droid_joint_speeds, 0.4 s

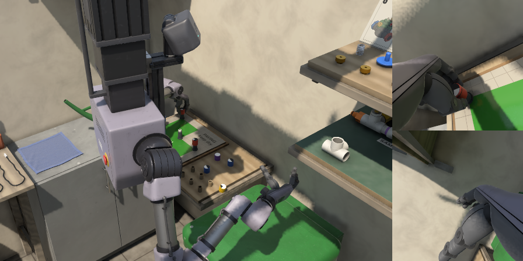R joints -12 26 134 56 -27 82, 479 -197 372, 36 91 21, 93 -32 -19, 96, tips 15 -12 123, 26 105 124, 5 106 125, -16 106 122, -40 102 103. L joints 23 47 47 46 -45 -5, 482 730 83, 0 0 -100, -90 -44 0, 25, tips 15 -25 124, 22 -65 126, 5 -65 125, -12 -43 56, -28 -40 51. Torso joints 589. Base. Camera -276 -1206 1385, 33 76 -57, 92 -40 0

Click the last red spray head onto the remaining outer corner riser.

[0.00, 0.00, 0.00, 0.00, 0.00, 0.00, 0.00, 0.000, 0.000, 0.000, 0.000, 0.000, 0.000, 0.000, 0.000, 0.000, 0.000, 0.000, 0.000, 0.000, 0.000, 0.000, -0.01, 0.01, 0.03, 0.00, -0.01, 0.02, 0.62, 0.000, 0.018, 0.000, 0.003, -0.018, 0.000, 0.000, -0.023, -0.001, 0.000, 0.008, 0.015, -0.001, 0.000, 0.008, 0.000, 0.000, 0.000, 0.000]
